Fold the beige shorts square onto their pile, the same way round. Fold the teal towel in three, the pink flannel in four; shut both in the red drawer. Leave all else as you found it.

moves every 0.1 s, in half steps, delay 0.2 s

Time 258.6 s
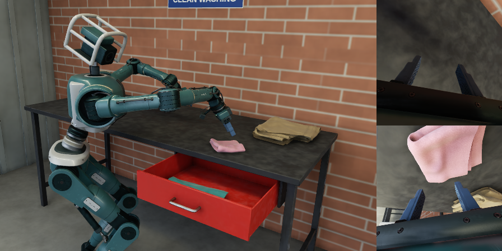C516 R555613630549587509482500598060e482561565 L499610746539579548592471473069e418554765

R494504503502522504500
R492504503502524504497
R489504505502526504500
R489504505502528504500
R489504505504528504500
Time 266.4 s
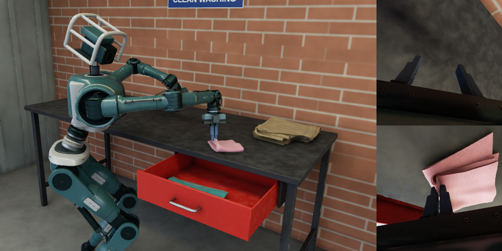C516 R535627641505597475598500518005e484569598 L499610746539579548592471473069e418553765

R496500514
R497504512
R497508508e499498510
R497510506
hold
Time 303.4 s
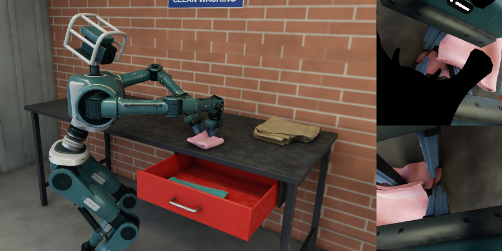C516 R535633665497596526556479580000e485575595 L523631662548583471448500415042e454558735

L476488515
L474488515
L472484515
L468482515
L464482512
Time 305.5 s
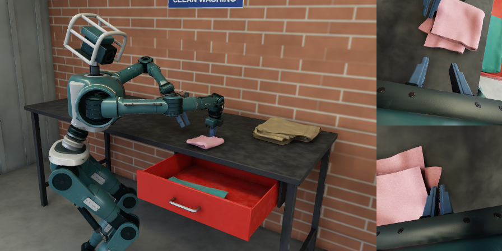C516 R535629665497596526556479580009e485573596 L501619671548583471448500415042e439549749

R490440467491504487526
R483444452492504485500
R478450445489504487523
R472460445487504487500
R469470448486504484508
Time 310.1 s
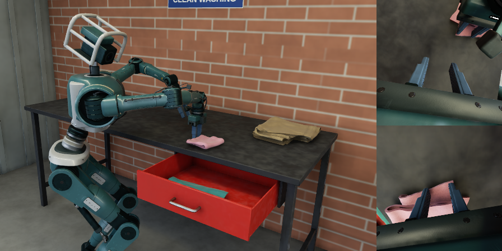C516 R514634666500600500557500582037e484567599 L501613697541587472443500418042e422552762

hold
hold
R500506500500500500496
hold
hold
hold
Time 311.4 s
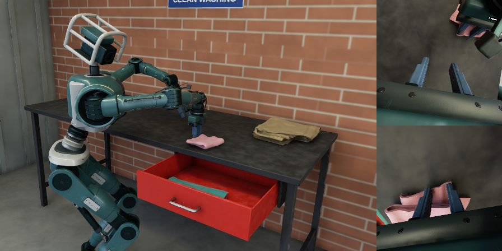C516 R515634666500600500557500582029e484567599 L501613697541587472443500418042e422552762

hold
R500506500500500500497
R500506500500500500497
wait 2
R500506500500500500496
hold
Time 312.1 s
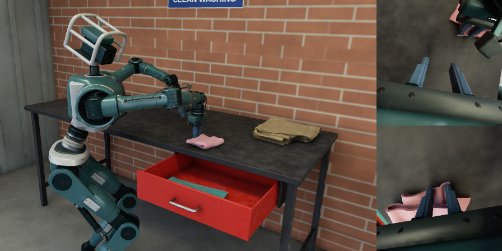C516 R515634666500600500557500582023e484567599 L501613697541587472443500418042e422552762

hold
hold
R500506500500498502496
hold
hold
hold
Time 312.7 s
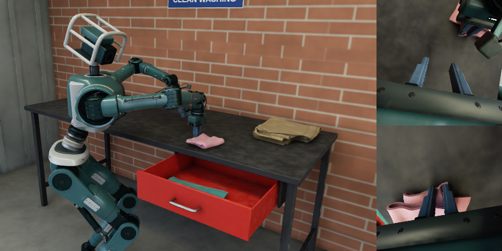C516 R515634666500600500557500582015e484567599 L501613697541587472443500418042e422552762

R500506500502500500496
hold
R500506500500500500500
hold
R500506500500500500494
R500506500500500500494
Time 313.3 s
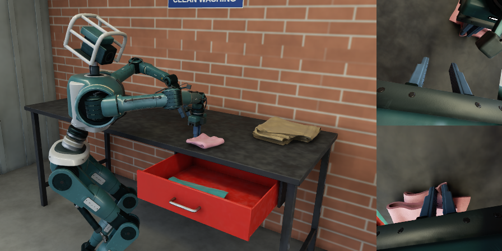C516 R515634666500600500557500582012e484567599 L501613697541587472443500418042e422552762

hold
hold
hold
R500508500500500502490
hold
hold
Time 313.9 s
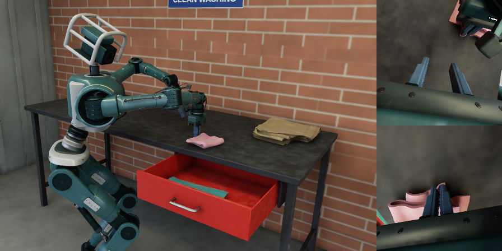C516 R515634666500600500557500582004e484567599 L501613697541587472443500418042e422552762

R498506498500500500500
hold
R500508500
hold
hold
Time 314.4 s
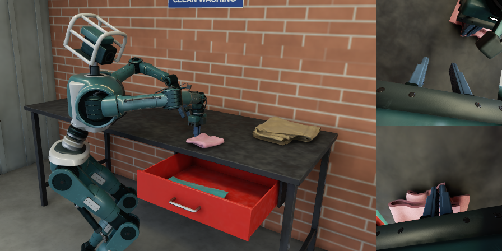C516 R515634666500600500557500582004e484567599 L501613697541587472443500418042e422552762

R500498498 L504502500500498502500
R500488498502500498500 L508502499
R498478498 L510502499502496502500
R498472496502500498500 L510502497502496502500
R499472494504500498500 L510502497502496502500
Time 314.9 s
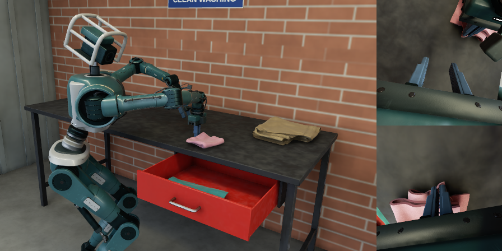C516 R515632666501600501557499582004e484567598 L502613697541587472444500417042e423552762

R497472494 L510504497502496502500
R497470494504500498500 L512504497502496502500
R497470492504500496500e498474478 L512504499502496502500
R495472489504500496500 L512502497502494502500
R493472487506500497500 L512502497502494502500
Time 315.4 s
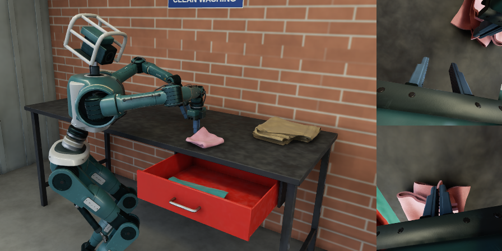C516 R514624664503600504556495582004e484562594 L505614697540588475448500415042e427551759

R494474485509500495500 L512504497502496502500
R494476483509500495500 L512504497500496502500
R490478483507500495500 L512504497500496502500
R490478481507500495500 L510504497502496502500
R490480479507500495500 L510502497502496502500
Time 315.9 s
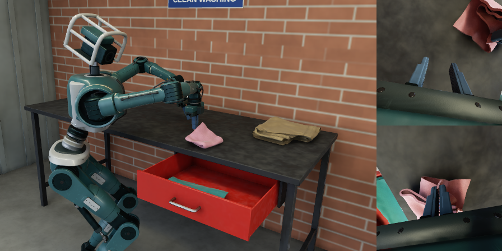C516 R512617660507599511556487582004e484557585 L509615696539589478452500413042e430550757

R490484481506500497500 L510502499502496502500
R490486483506500497500 L510502499502496502500
R492488485506500497500 L508502499
R495494489 L504500498500498500500
hold
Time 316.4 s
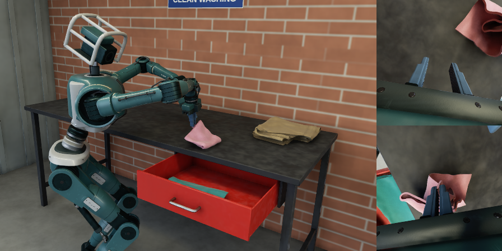C516 R509612655511598516555480581004e483554575 L511616695538591481455500411042e434550754

hold
hold
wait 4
R498500498502500498500 L507502491
R497500494 L512502481500502500497
R495498489504500496500 L517502474500504500500
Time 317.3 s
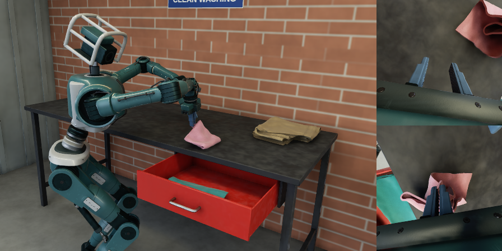C516 R508612654512598517555479581004e482554573 L512616695538590481455500411042e434550754

R495498489504500496500 L519502474498504498500
R495500489504500496500 L519502470498504498500
R495500489506500497500 L521504470
R493500487506500497500 L520506468500504498500
R493500487506500497500 L520506466498504498500e523498474
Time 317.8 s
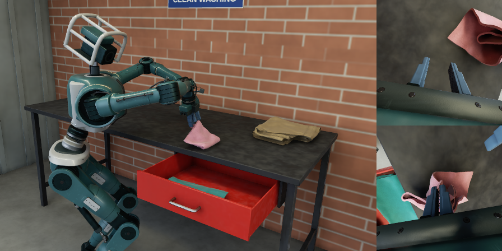C516 R507612652514597521555475580004e482554568 L517616688538590479452500412039e440550749

R495500489506500497500e492494479 L520506466498504498500
R493500487504500496500e492494479 L520508468498504498500
R493500487504500496500 L520510468498504498500
R493500489506500497500 L518514468
R495502487506500497500 L515516471500502498500
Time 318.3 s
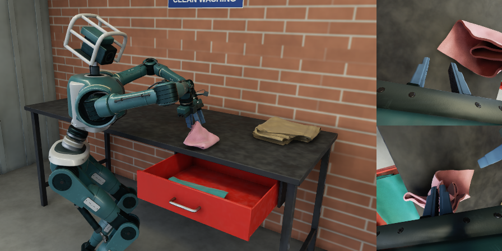C516 R506612649517595525554469579004e480554562 L522618679539589477450500414039e446551742

R493502487504500496500 L513520473500502498500
R493504489504500496500 L513520473500502498500
R495504489504500496500 L513520475498502498500
R495504491504500496500 L510520479
R497502494504500496500 L508518483500502500500
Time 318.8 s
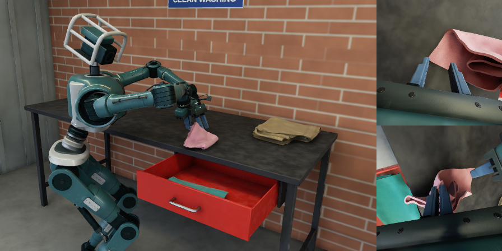C516 R504613645521593530553463577004e478555556 L526623670540589476447500415039e452554736

R498502496 L503510490
hold
hold
hold
hold
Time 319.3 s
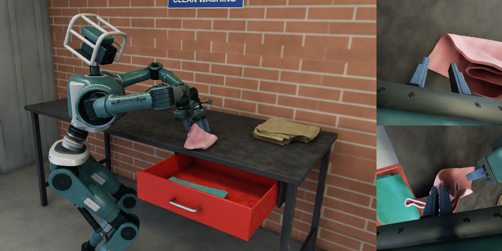C516 R503613644522592532552461576004e477556553 L527627667539588475446500416039e454556733

hold
L502504500
L502510498500502500500
L502516498
L502516500500502500500
L502516500500502500500
L502516498500502500500
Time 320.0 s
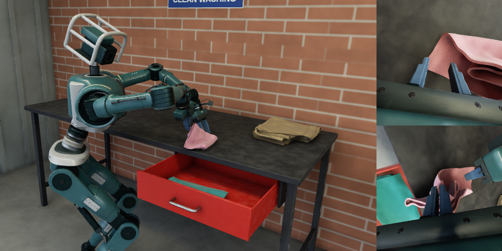C516 R503613644522592532552461576004e477556553 L528629667539588475445500416039e455557732

L502516498500502500500
L502516500
L500514500500502500500
L500512498
L500506500500502500497
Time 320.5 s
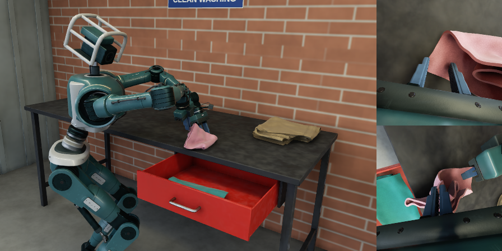C516 R503613644522592532552461576004e477556553 L528633667539588474444500417039e456560732

L500504500
L500504500500500500500
hold
hold
hold
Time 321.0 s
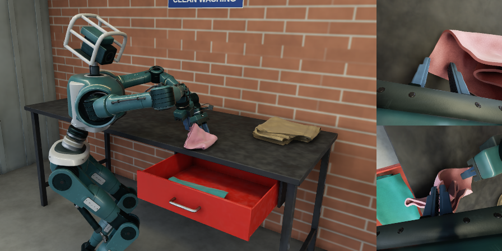C516 R503613644522592532552461576004e477556553 L528634667539588473443500418036e456561732

L500504500500500500497
L500504500500500500496
hold
hold
L500504502500500502497
L500504502500500502508
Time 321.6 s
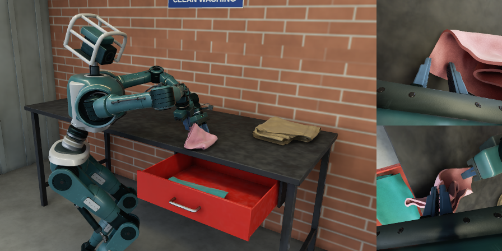C516 R503613644522592532552461576004e477556553 L528634667539588473443500418032e456561732

hold
hold
L500504502502498500496
hold
L500504500500500500500
hold
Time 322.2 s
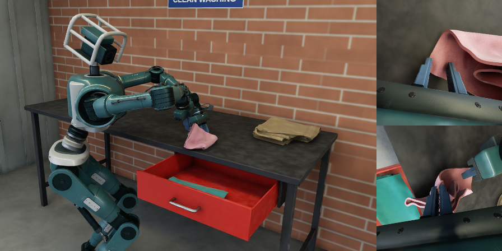C516 R503613644522592532552461576004e477556553 L528634667539588473443500418026e456561732

L500504502500500500496
hold
hold
hold
L500504500500500502497
hold
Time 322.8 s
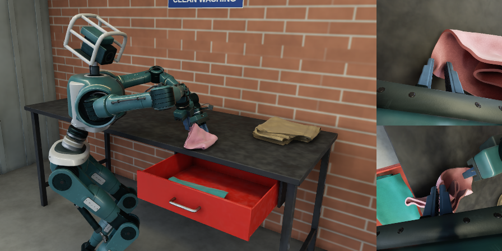C516 R503613644522592532552461576004e477556553 L528634667539588473443500418022e456561732

hold
hold
L500504502502500500495
hold
hold
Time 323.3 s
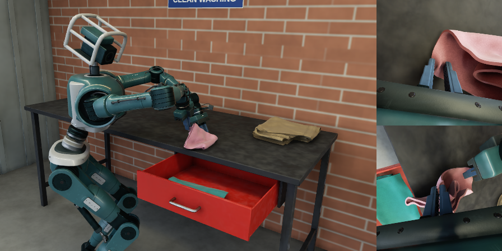C516 R503613644522592532552461576004e477556553 L528634667539588473443500418015e456561732

hold
L500504500500500500497
hold
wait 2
L500504502500500502494
L500504502500500502494
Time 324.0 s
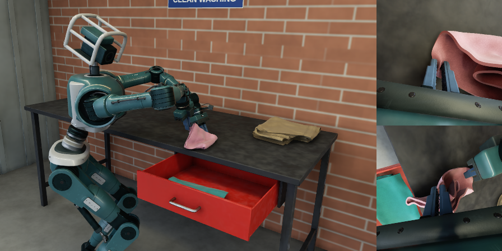C516 R503613644522592532552461576004e477556553 L528634667539588473443500418011e456561732

hold
hold
hold
L500504502502498500490
hold
hold
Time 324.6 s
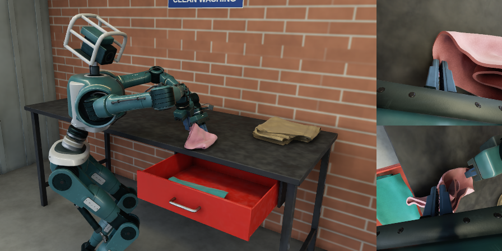C516 R503613644522592532552461576004e477556553 L528634667539588473443499418005e456561732

L500504502500500500500
hold
hold
hold
R504492502500502498500 L499494508
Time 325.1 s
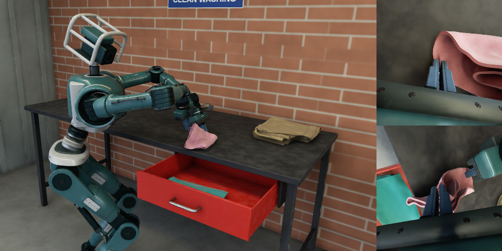C516 R503613644522592532552461576004e477556553 L528634667539588473443500418004e456561732

R508482505500502496500 L498482514500498500500
R509478507501502494500 L500472516500496500500
R509476507499502494500 L500468516500496500500e489476509
R509474507499502494500 L500466518500496498500
R507472507501504494500 L500464520500496498500
R505472507501504492500 L498460520498494498500
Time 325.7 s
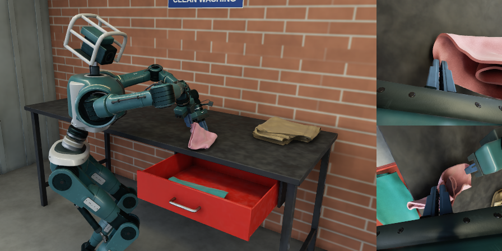C516 R505609645526591531552459575004e477554554 L528629670539588474445500417004e454558734

R505472509 L498460520
R501470510499502494500 L500458520500496498500
R499468510499502494500e495474511 L500458522500494498500
R495468510501502494500 L498456520498494498500
R493468513501502494500 L496454520498494498500
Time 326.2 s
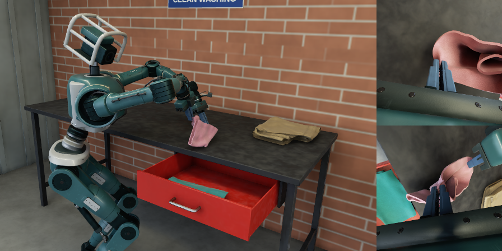C516 R506601647532590530551457574004e477550557 L528618676542587475448500414004e449553739

R490468515501502494500 L498452522498494498500
R488466515501502494500 L500452522498494496500
R488466515499502494500 L500452520498496496500
R488466515499504494500 L498450520498494496500e479478512
R489466513 L498450522498494496500e479478512
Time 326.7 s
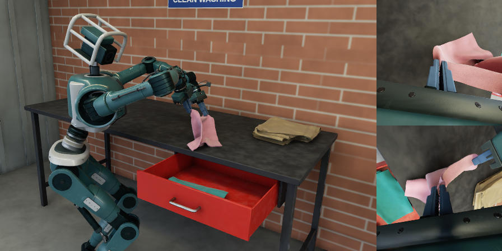C516 R504592651537588530550454573004e476544560 L527605681546585476453500412004e444548743

R489466513500502496500 L496452520498494496500e479482512
R489466513501502494500 L496452520496494496500e479484512
R489468513501502494500 L494452519496496496500
R489468513502502496500 L492452519498496496500
R489468511502502496500 L492454517498498496500
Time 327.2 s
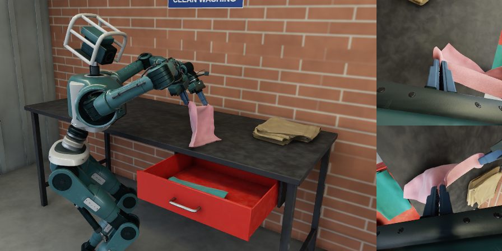C516 R501583655542586528550452573004e474538564 L527591687551583476457500410004e438543746

R489468511500502496500 L490456517498498496500
R489470513500502496500 L488458519498498496500
R489470513501502494500e489478513 L486460517498500496500
R489472511e487478511 L486460517498500496500
R489474509500502496500 L486462517498500496500
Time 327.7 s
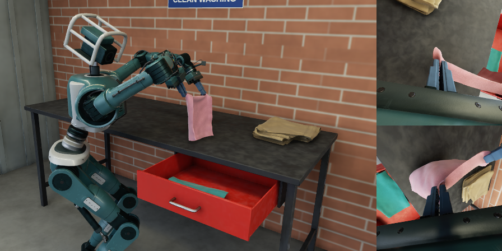C516 R498575658545585528550450571004e472533568 L524580691554581475459500409004e433541750

R489476509 L486466517498500496500
R489476511502500496500 L486468517
R489478509 L486470517498498498500
R491480507500502496500 L489472513498498496500e481490508
R491482507 L489474511
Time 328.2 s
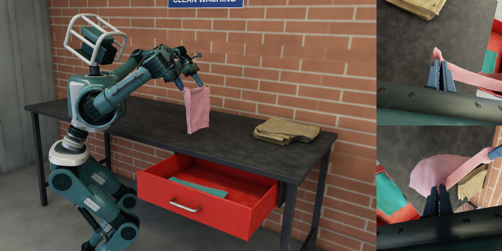C516 R494567661549583528548448570004e469528571 L520569697557578474458500409004e427540754

L493486507
hold
R502500498 L502500500
L500500500
hold
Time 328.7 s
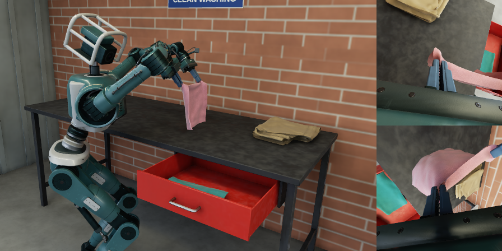C516 R492563662550582527548447570004e468526572 L518564699558577473459500409004e424538755

hold
R500500500
hold
hold
hold
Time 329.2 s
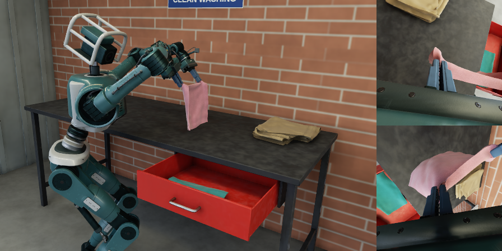C516 R493563662550582528548447570004e468526572 L518564699558577473459500409004e424538755

hold
hold
hold
hold
hold
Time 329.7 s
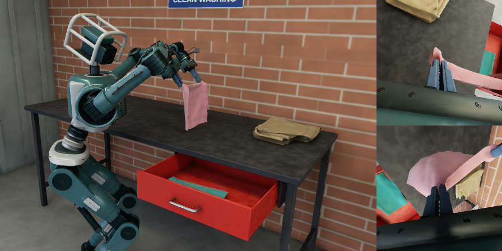C516 R493563662550582528548447570004e468526572 L518564699558577473459500409004e424538755

hold
hold
hold
hold
hold
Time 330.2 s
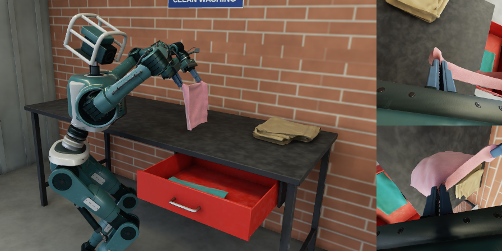C516 R493563662550582528548447570004e468526572 L518564699558577473459500409004e424538755

hold
hold
hold
hold
hold
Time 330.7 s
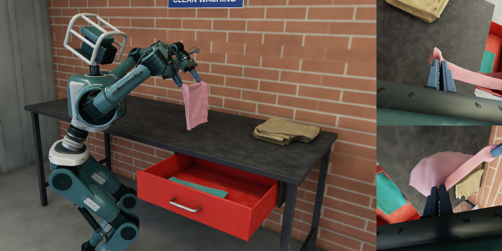C516 R493563662550582528548447570004e468526572 L518564699558577473459500409004e424538755

hold
hold
hold
hold
hold
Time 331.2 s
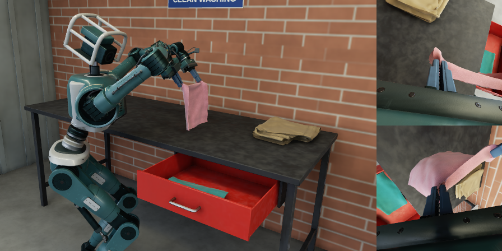C516 R493563662550582528548447570004e468526572 L518564699558577473459500409004e424538755

hold
hold
hold
hold
hold
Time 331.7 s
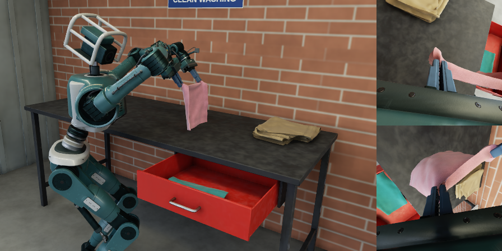C516 R493563662550582528548447570004e468526572 L518564699558577473459500409004e424538755

hold
hold
hold
hold
hold
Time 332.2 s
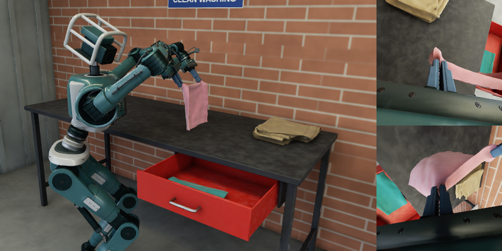C516 R493563662550582528548447570004e468526572 L518564699558577473459500409004e424538755

R511498495 L511498495
R523496488502500500500 L523496488
R532496481 L534496484500498500500
R539496478502498502500 L538496480
R543496477 L543496479500496498500
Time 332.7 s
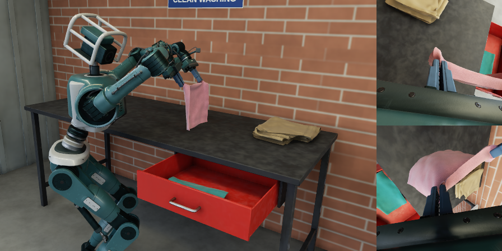C516 R495563661550582528548447570004e469527571 L520563698558577473459500409004e426538753

R547498475502498502500 L549496477
R551498473 L551498475
R553498474502500502500e502514480 L553500474500496500500
R553500472502500502500e502514482 L555498474
R553500472504498500500e506518481 L553500474500496498500
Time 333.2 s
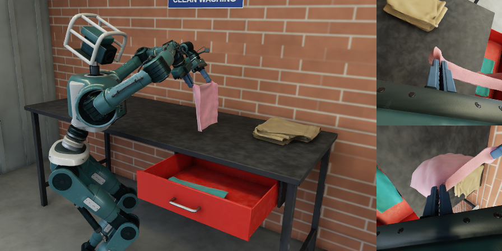C516 R507562654548583530548447570004e471532565 L532563691559577474460500408004e436537744

R551502473504498500500e508520483 L551502475498496496500
R549506475e506518487 L549506475498496496500
R545508477502498500500e505518489 L547506479498496496500
R539508478504498500500e505516489 L540506480500496496500
R532506481 L534506484500496496500
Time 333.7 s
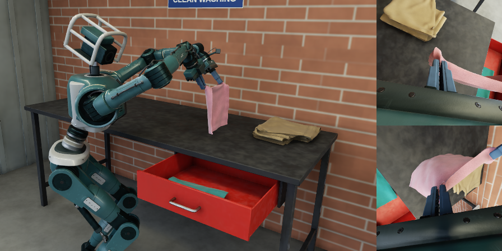C516 R521563647546583532548446570004e472537561 L546563684560576475463500407004e447538731

R526508487502500500500 L525510489
R510518497 L510518497500498500500
R493526505502500498500 L495526506
R483530510 L485530510500498502500
R481532512502500498500 L481532512
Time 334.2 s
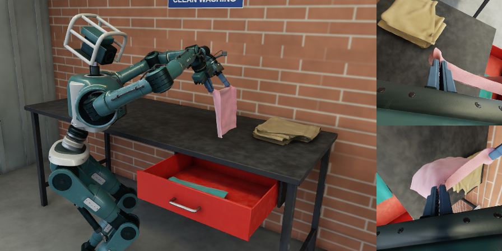C516 R529566643545583534548445569004e474541559 L554566680562575477465500406004e452541724

R478530514504500498500 L478532516502498504500e485498527
R474528517504500498500 L474530519502498504500e481494528
R468528521504500496500 L468526521502498504500
R463528524504500496500 L465528524502496504500
R461528524506500497500 L463528526502496504500
